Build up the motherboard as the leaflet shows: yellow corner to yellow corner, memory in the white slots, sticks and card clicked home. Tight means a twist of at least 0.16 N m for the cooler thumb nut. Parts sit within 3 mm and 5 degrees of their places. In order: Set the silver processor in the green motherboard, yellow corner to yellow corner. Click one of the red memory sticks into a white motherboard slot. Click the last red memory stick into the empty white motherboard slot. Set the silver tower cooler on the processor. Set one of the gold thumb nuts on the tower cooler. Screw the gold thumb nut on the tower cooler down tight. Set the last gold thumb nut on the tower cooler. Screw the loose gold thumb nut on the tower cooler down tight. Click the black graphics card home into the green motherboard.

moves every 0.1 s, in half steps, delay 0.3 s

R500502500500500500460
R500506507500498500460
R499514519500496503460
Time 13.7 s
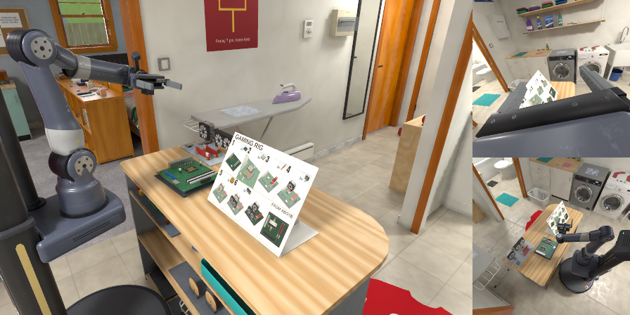C525 R442548502578506437439484423110e358514469

R498526540503490507460
R498538565503484510465
R496550584503480512500
R497556594502478514500
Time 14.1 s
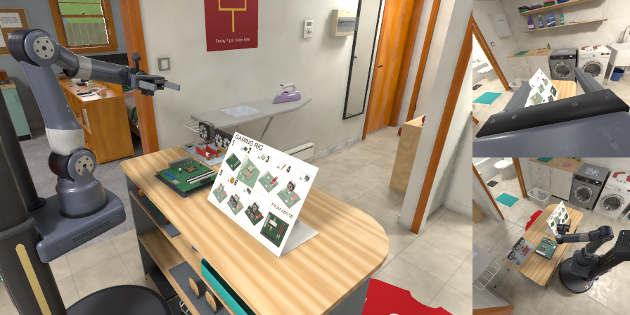C525 R442549503579507438440484422091e359514470

R496556595502478514500
R494558597504478515500
R493560599504476515500
R495558600504476515500
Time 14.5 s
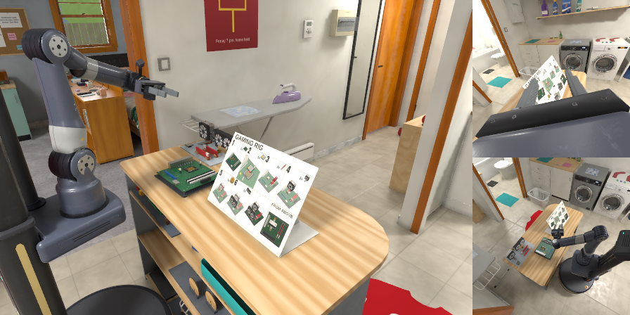C525 R441561523586516452455480413056e363514478

R495558600504476515500
R493558599504476515500
R493556596504476515500
R493558599504476515500
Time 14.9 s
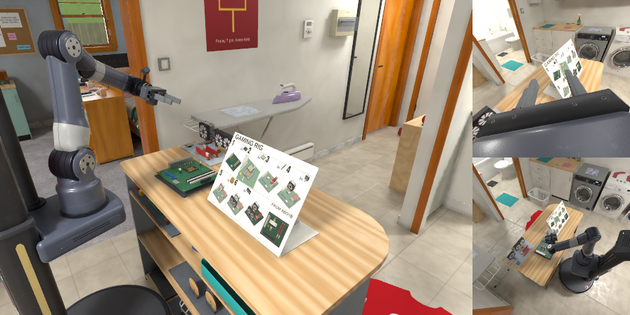C525 R439573545591527467473478406056e366515491

R492558600504476515500
R492558600504476515500
R492558597504476515500
R492556597504476515500
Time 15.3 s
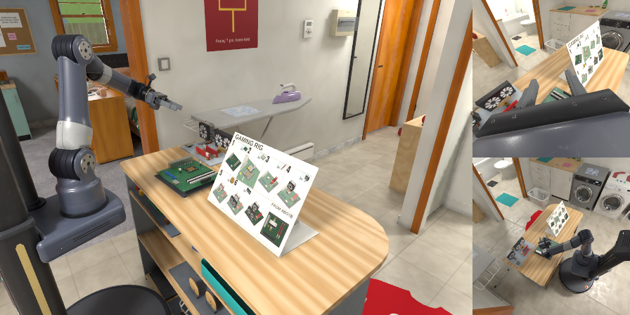C525 R437586567591538484492479403056e368519503

R492556597504476515500
R492556597505476514500
R490556599505476514500
R489556598504476515500
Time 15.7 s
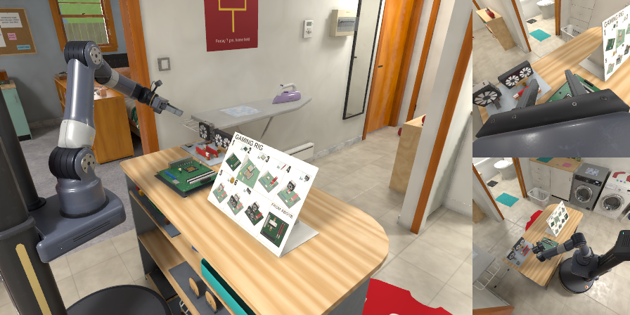C525 R435598588588548500511481402056e369524516

R490556599504476515500
R490556599504476515500
R490556599504476515500
R489554598504476515500
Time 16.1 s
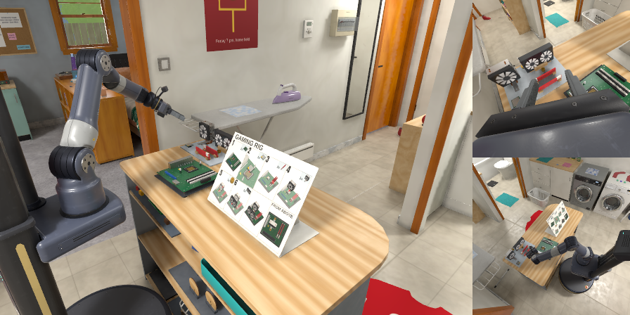C525 R432610610581557516529485405056e371531528

R489554598507476515500
R489554598507476515500
R489554591505478514500
R492556580503480512500
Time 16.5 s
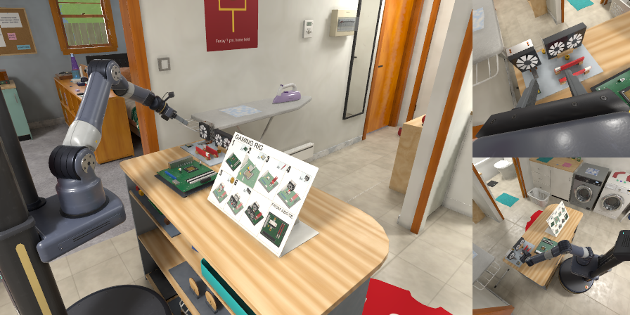C525 R430623632570565530546492412056e374542539

R496548554501486508500
R501540526502492504500
R501522506
R501510498
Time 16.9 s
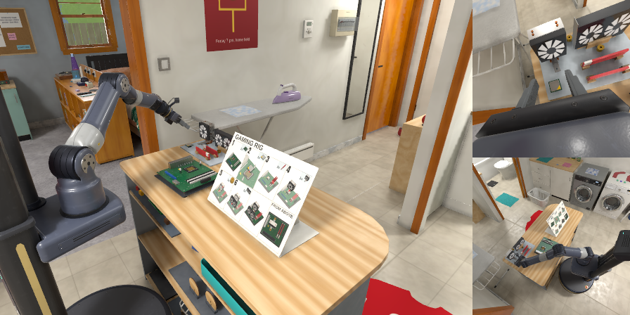C525 R427635650558570541559499419056e377555550

hold
hold
hold
hold
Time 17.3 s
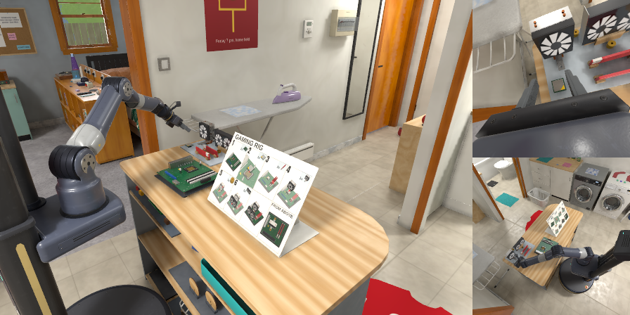C525 R427639652556571543561500421056e378560552

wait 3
R502510497
R504522498
R507538500501500498500
R509550504
R510558503501498498500
R509560501
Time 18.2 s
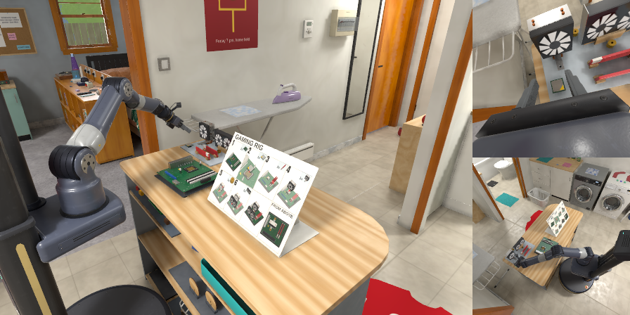C525 R427640652556571543561500421056e378561553

R506556499501500498500
R503550500
R501536498
R501522498
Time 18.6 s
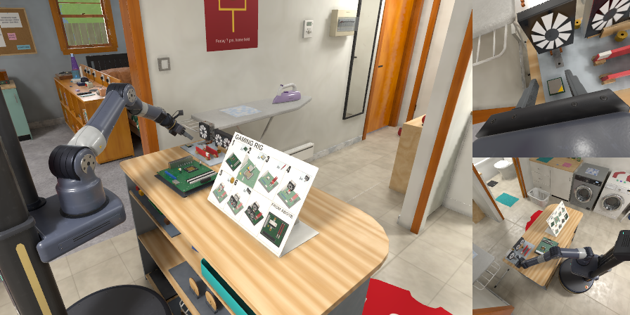C525 R429651653557570544562500421056e380568556

R501512498
hold
hold
hold
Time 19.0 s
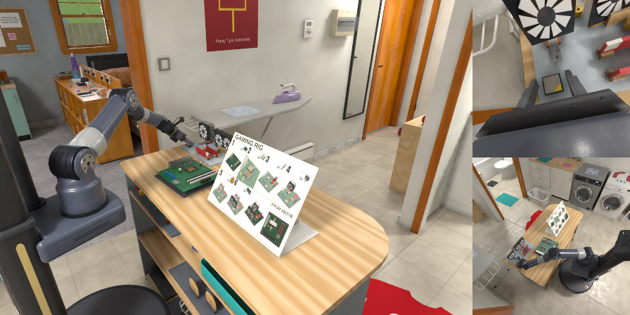C525 R430661653557569544561500421056e380573558

R498500499500500500495
hold
R500500500500500500495
hold
R501502498500500500495
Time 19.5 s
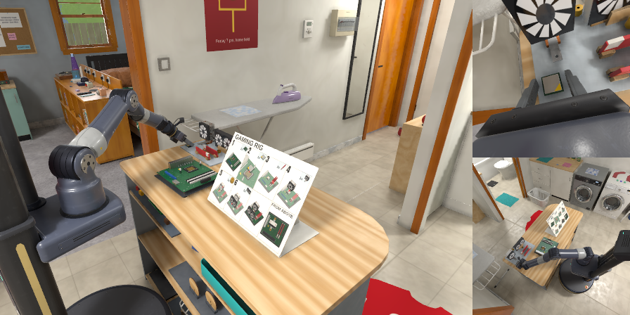C525 R430661653557569544561500421052e380573558

hold
R500500497500500500495
hold
R500500500500500500495
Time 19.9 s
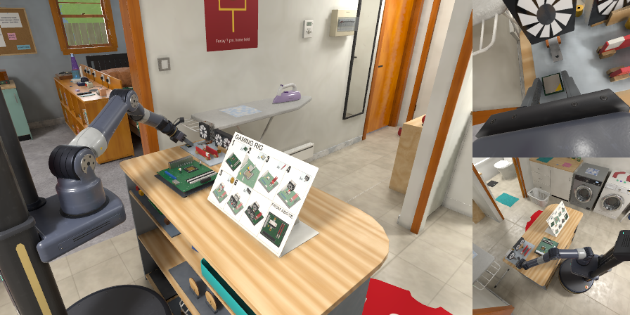C525 R430661653557569544561500421042e380573558

hold
hold
R500502497
hold
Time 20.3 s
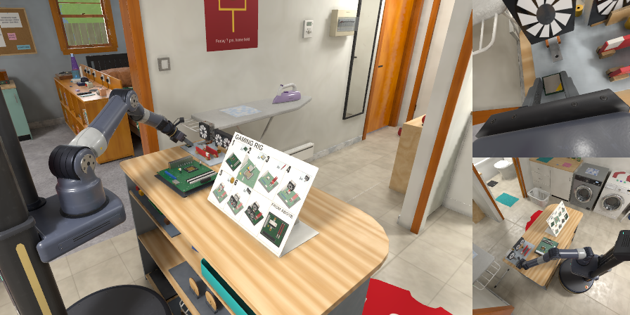C525 R430661653557569544561500421039e380573558

hold
R500488497
R502470494500502500500
R505450479500510500500
R506442460500520500500
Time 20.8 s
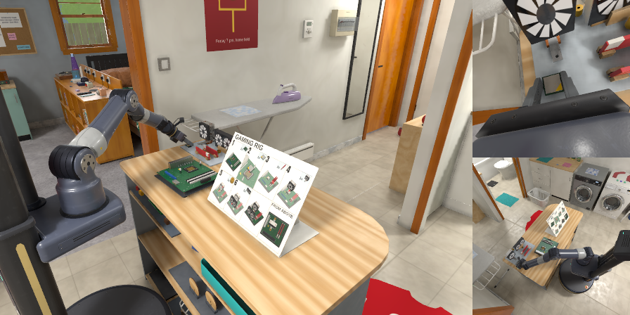C525 R430661653557569544561500421039e380573558

R509454443500530500500
R512478432500536500500
R514492426500538500500
R514498426500538500500
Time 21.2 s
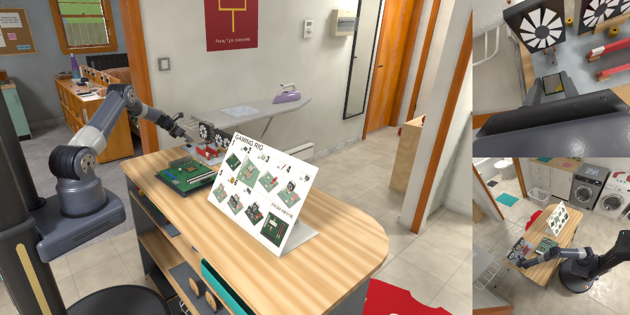C525 R431652649560569540555500417039e379566555

R514500426499538502500
R511500427499538502500
R511500427500538500500
R511502427498538499500
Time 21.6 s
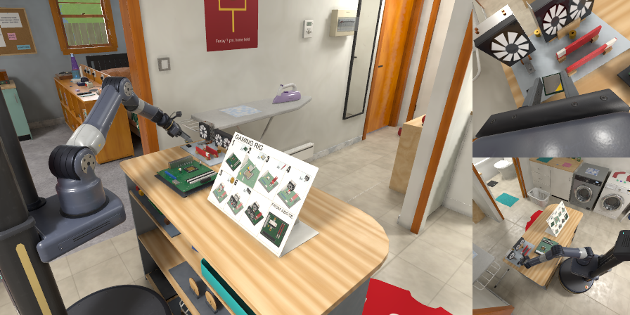C525 R433648634568569523531501405039e378559552

R511502427497540500500
R509502425499538502500
R509500425500538500500
R509500425500538500500
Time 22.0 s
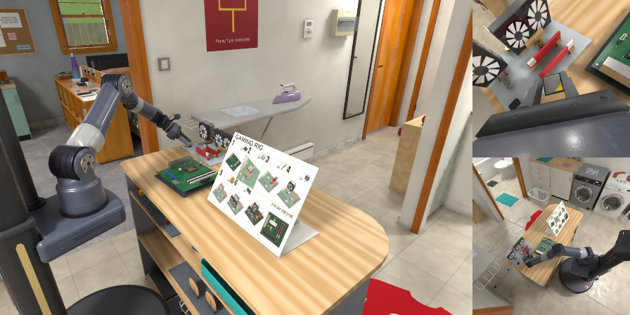C525 R436648618572570502503500400039e378556550

R508500427500538500500
R507500429499538502500
R508500427499538502500
R507500429500538500500
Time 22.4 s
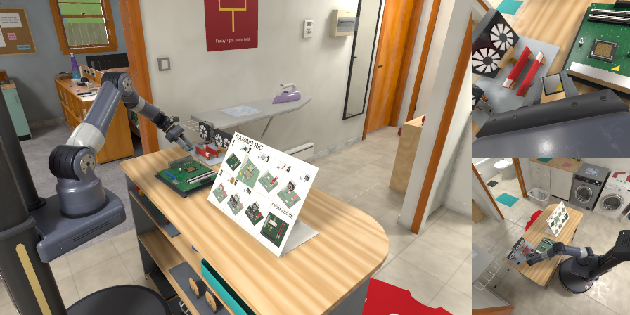C525 R438648602569570482474500403039e380554548

R507500429500538500500
R507500429499538502500
R505506435499536502500
R504514444500532500500
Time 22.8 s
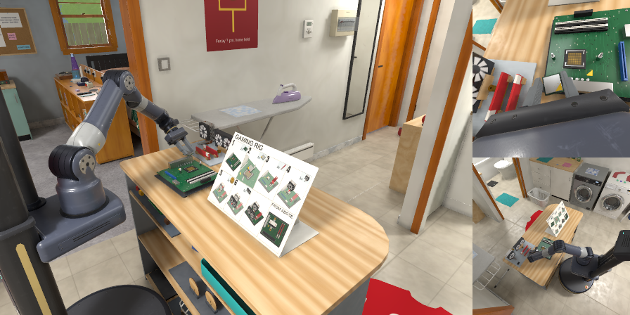C525 R440648586561570463448500415039e384552545

R502522462500520500500
R501526481500508500500
R501520496
R500508500
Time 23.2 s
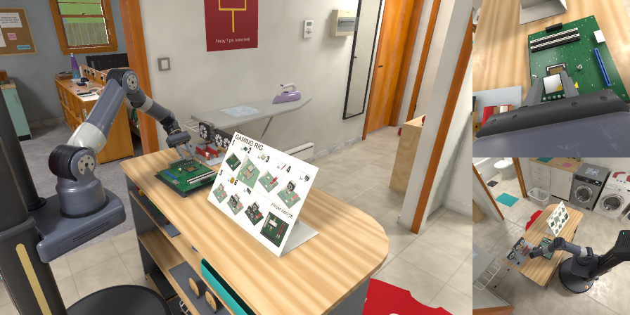C525 R441648573550571450429500430039e389551543

hold
hold
hold
R507504490
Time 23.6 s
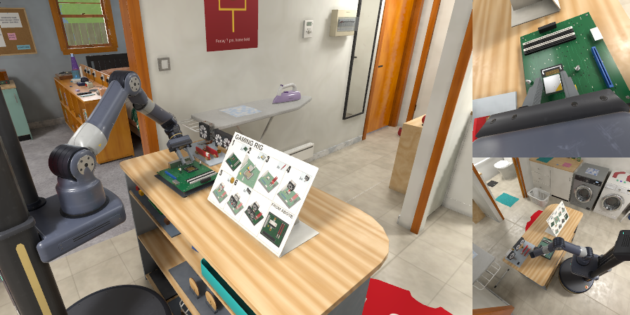C525 R441652570547570447425500434039e390553544

R513510482498500499500
R515516479497500498500
R513518482
R508516489
R504512495
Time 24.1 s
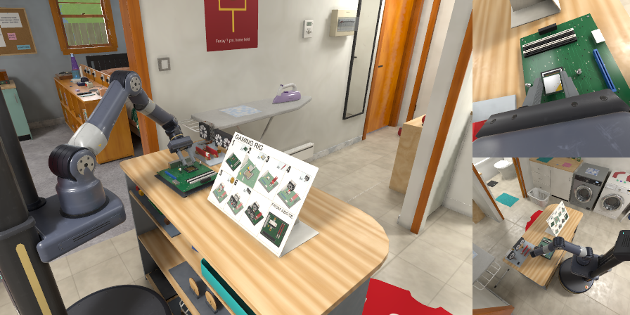C525 R443654568547570446425500434039e391553543

R501508498
R500508500
R500508500
R500506500
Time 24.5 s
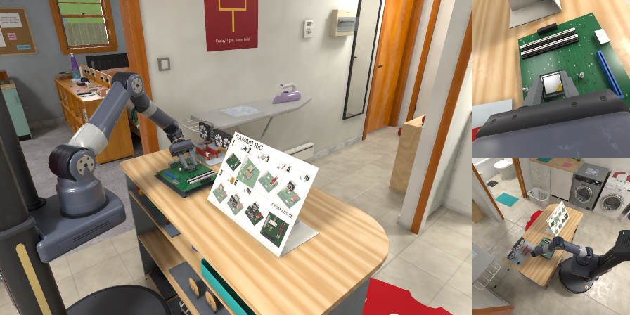C525 R445656566547569446425500434039e392554544

R500506500
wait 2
R498506496500498500500
R497504493
R500504497500500500500
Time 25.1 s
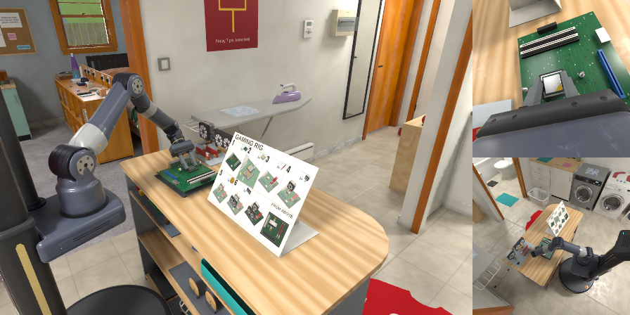C525 R445657566548569446425500434039e392555544

R506502502
R506502499
R504502495
R498502499
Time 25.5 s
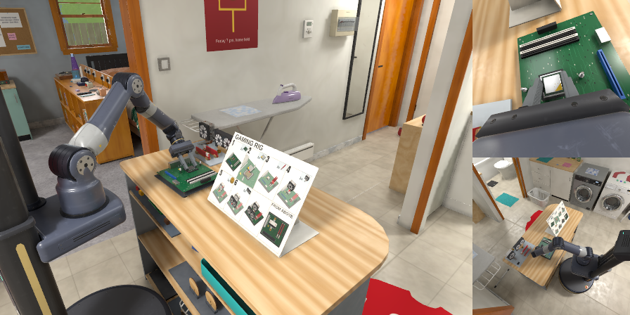C525 R445658566548569446425500434039e392555544

R495500504
R496502502
R501502498
hold
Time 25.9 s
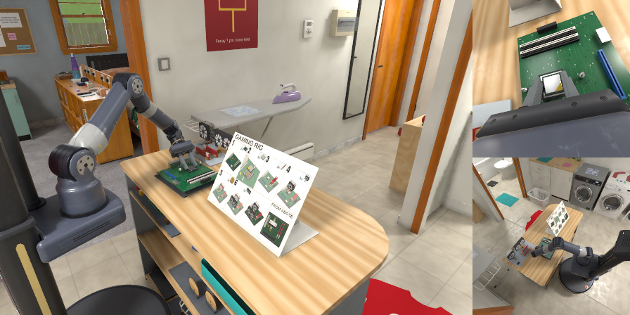C525 R445658566548569446425500434039e392555544

hold
hold
R501502498500500500510
hold
hold
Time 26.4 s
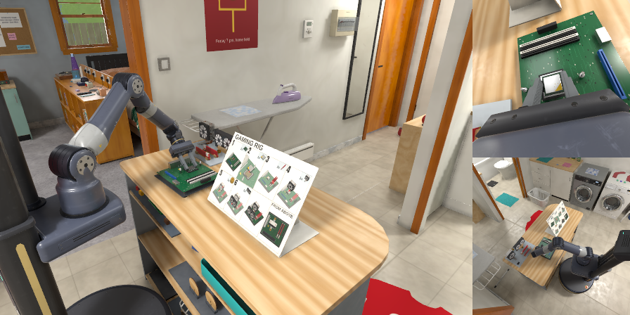C525 R445658566548569446425500434039e392555544

hold
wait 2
R498490499503502500500
R497476500506504499500
R494462508514508495500
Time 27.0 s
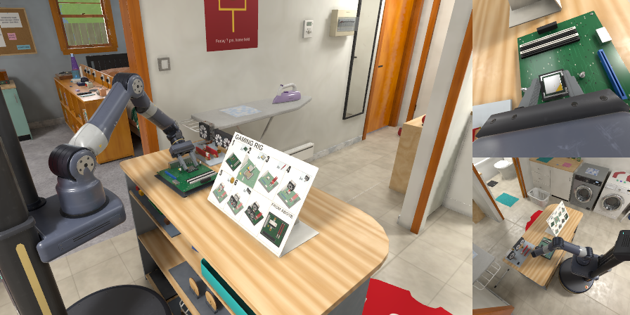C525 R445658566548569446425500434049e392555544

R488456516522514494500
R479460529526518494500
R474472540528520495500
R467484545528522495500
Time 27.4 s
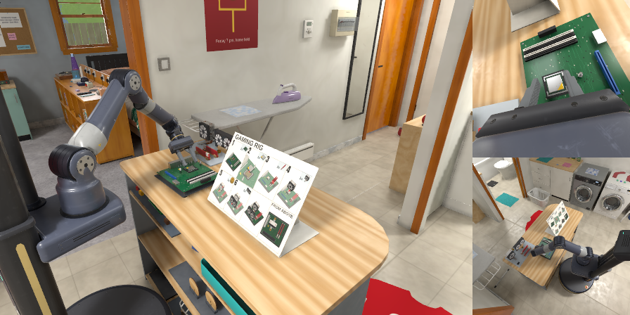C525 R444653566548571448423505436049e391551542

R468496544527524497500
R468502544528526498500
R470502542526526499500
R471502541524528500500
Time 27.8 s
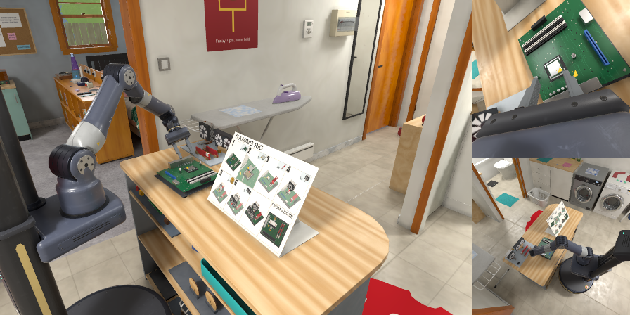C525 R438646576543580458414521454049e388546539

R470504538523528502500
R473502537523528502500
R474502536522528504500
R475504534522530504500
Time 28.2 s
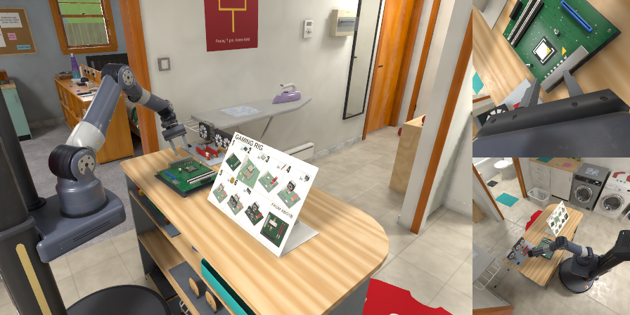C525 R431646585535587466407529477049e386546540

R474504533522530504500
R473502535521530505500
R474500533518532506500
R475502534517532507500
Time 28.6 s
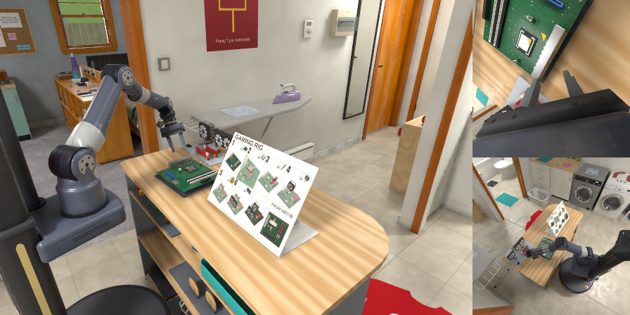C525 R426646593527593474404529503049e385547540

R475502534517532507500
R475502531517532507500
R475500531516532509500
R477500532516532509500
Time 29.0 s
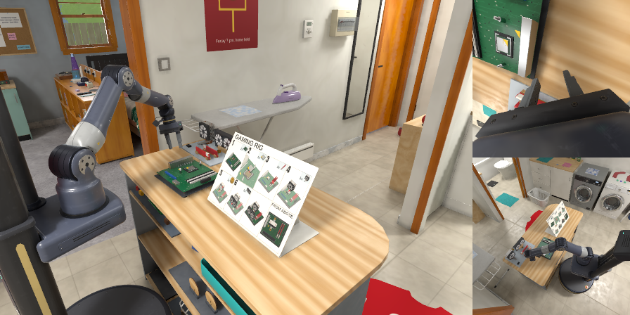C525 R420646601517597482407522529049e385548541

R477502532515532511500
R475502531512532511500
R476500530512532511500
R476500530512534511500
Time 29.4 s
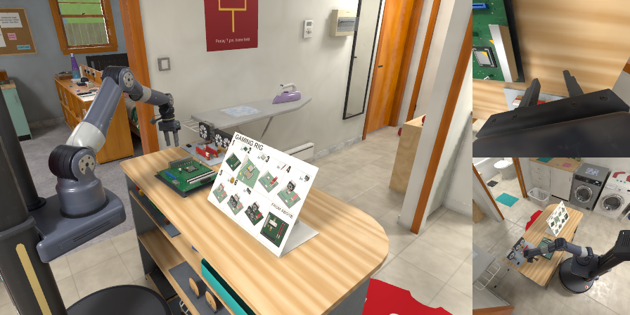C525 R415646607509599489415514551049e385549542

R477500532511534513500
R477500532511532513500
R476500530509532514500
R475500531508532516500
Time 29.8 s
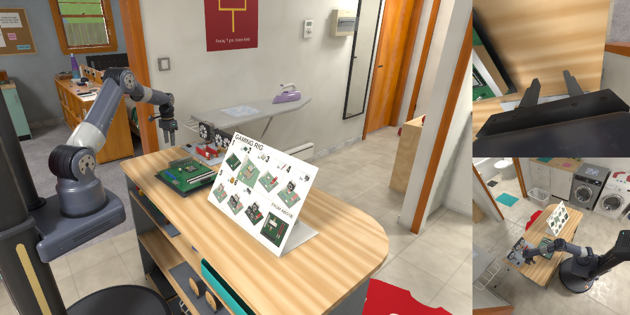C525 R409646615498600498432500574049e385550543

R477500532507532515500
R477498532507532515500
R475498531506532516500
R474500533506532516500
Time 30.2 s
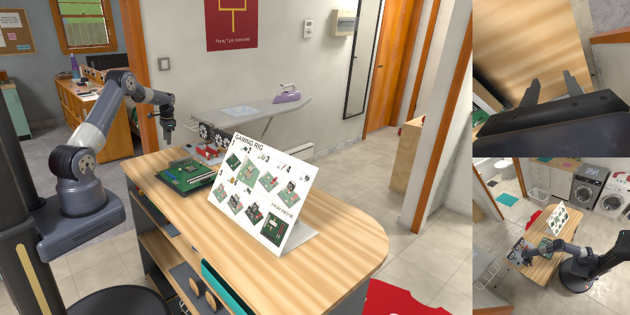C525 R404646622488599506453489588049e385552545

R474500533504532518500
R475498534504532518500
R475498534503532520500
R474498536503532520500
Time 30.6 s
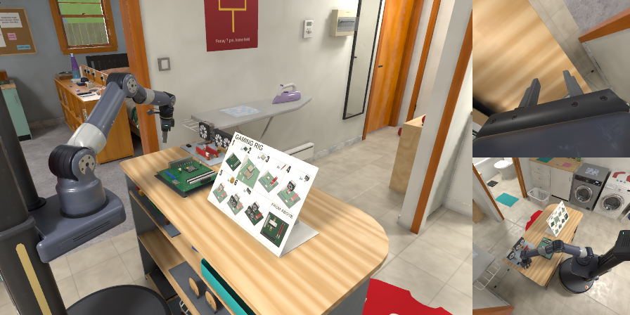C525 R398646630479597514478481596049e385555547

R474498536503530520500
R472498536502530521500
R472498536499530522500
R471498541501528523500
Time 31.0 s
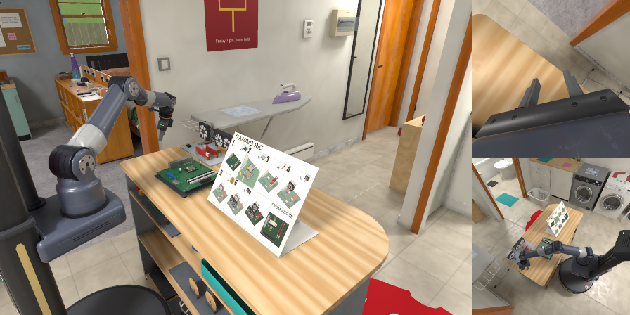C525 R393645638470593522504478597049e386558549

R470498542501528523500
R468496544500528524500
R467496545500528524500
R465496549500526524500
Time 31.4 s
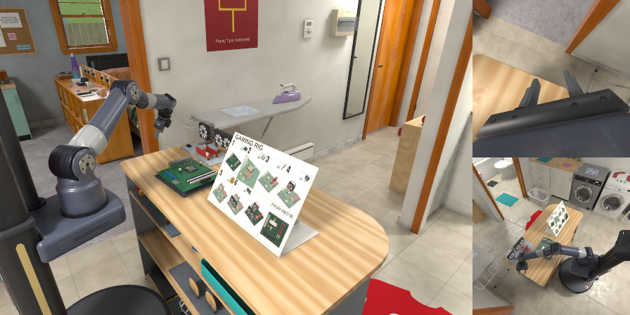C525 R386645646460587530529481594049e385563552

R463496552501524526500
R460504555501522526500
R463510552502520524500
R477520532501514516500
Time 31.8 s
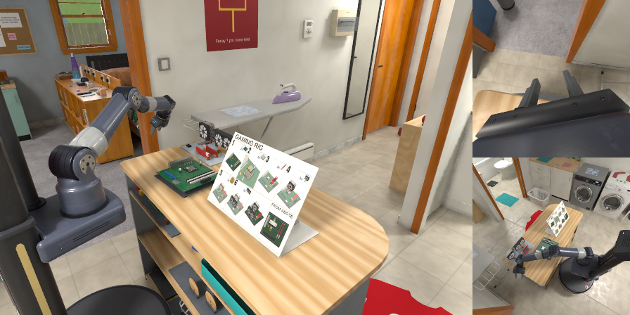C525 R380643655453580537548488587049e384570556

R491524513499508509500
R498516503
hold
hold
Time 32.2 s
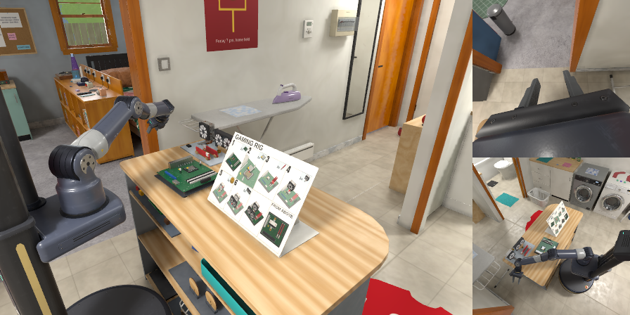C525 R372646666447572545562497578049e383581560

hold
B500499499
B499492495
B498480486
B497465476
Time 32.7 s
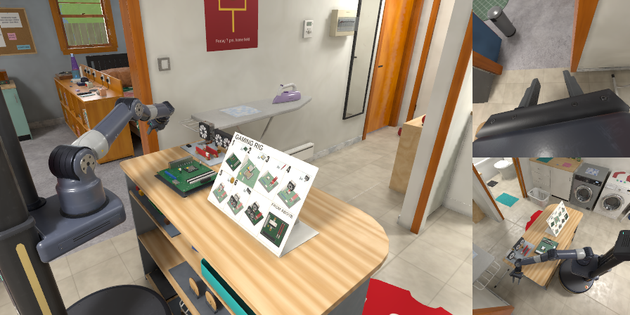C525 R372648666446571545563498578049e383583560

B496453468
B495446463
B494442460
B494442460
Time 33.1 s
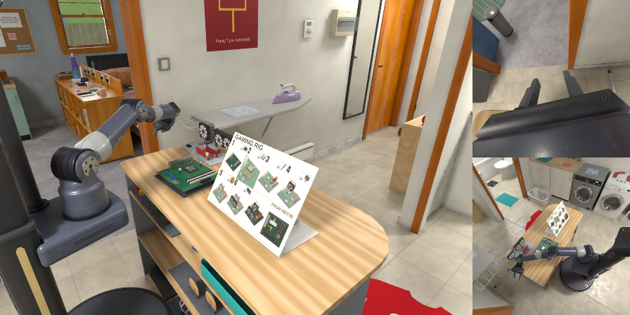C525 R386648660448571547566498575049e393583553

B494445462
B495453468
B496463475
B498476483
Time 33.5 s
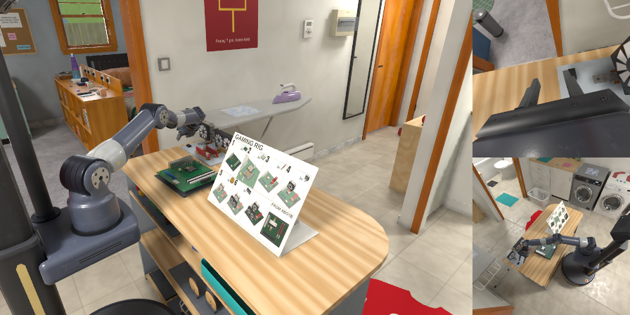C525 R421648639453571552573498568049e420583530

hold
hold
hold
hold
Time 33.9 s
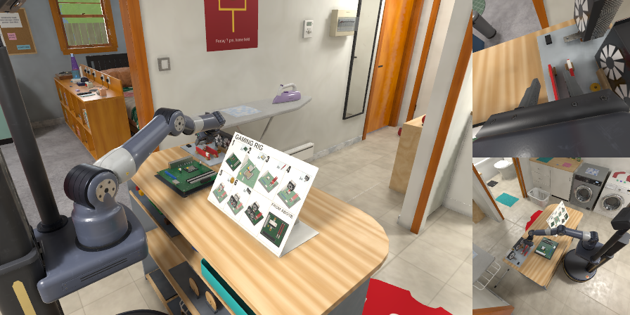C525 R451647617458571557579498561049e437583512

hold
hold
R500500496499500502495
R498500495
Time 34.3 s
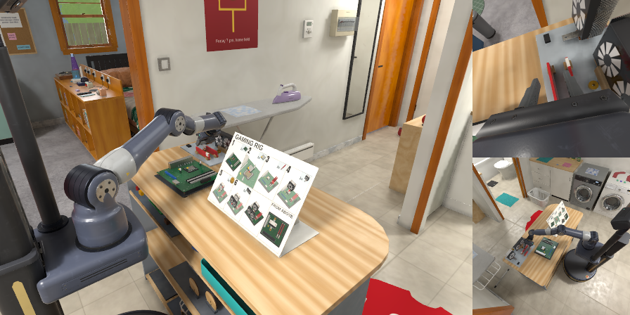C525 R452648618458571557579498561049e437583512

R499500493499500502495
R497500492499500502495
R498502495499500502495
R499502497500500500495
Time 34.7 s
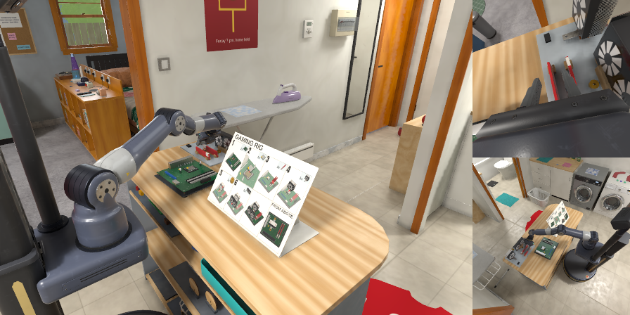C525 R451648617458571556579499561042e437583512

R501502498500500500495
R501500498500500500495
R501500498500500500495
hold
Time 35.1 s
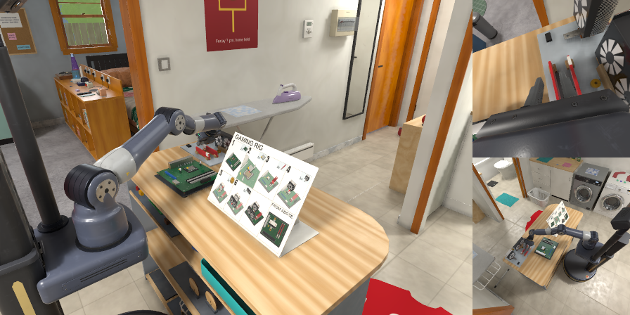C525 R451648616457571556579500561032e437582512

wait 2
R498512499502500501500
R498524499
R501538498
R500544500501500503500
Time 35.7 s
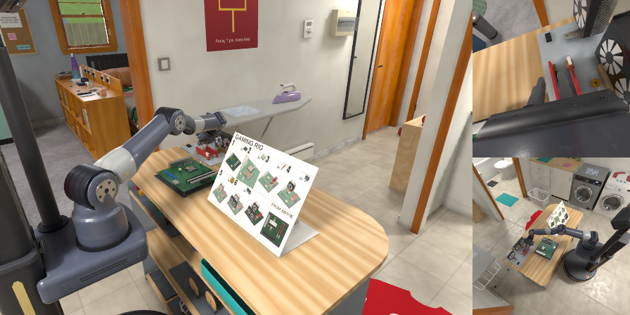C525 R451648616457571556579500561027e437582512

R498540499
R499526497
R501512498
hold
